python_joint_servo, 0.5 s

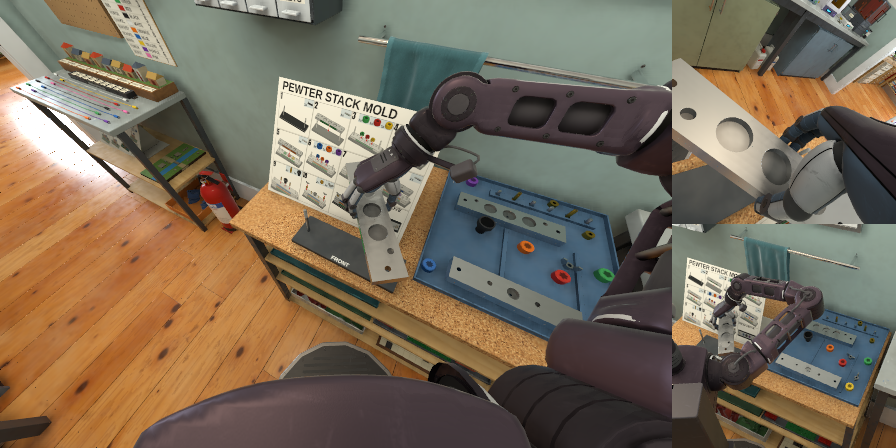R joints 111 52 -105 119 124 -57 -37, 381 -78 188, -2 -4 -100, -9 100 -4, 50, tips 12 9 105, 20 71 105, 5 72 105, -9 36 47, -18 35 43. Torso joints 601. Base. Camera 124 -5 511, 57 -2 -82, -3 -100 0
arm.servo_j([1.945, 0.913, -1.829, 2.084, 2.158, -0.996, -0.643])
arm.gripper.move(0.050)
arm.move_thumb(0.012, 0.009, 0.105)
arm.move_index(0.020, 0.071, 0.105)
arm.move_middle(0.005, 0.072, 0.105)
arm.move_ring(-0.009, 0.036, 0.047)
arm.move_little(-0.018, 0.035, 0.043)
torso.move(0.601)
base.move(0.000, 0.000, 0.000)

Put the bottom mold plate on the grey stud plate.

arm.servo_j([1.819, 0.774, -1.773, 1.920, 2.283, -1.158, -1.044])
arm.gripper.move(0.036)
arm.move_thumb(0.015, 0.037, 0.098)
arm.move_index(0.019, 0.056, 0.103)
arm.move_middle(0.005, 0.057, 0.103)
arm.move_ring(-0.009, 0.035, 0.047)
arm.move_little(-0.018, 0.034, 0.043)
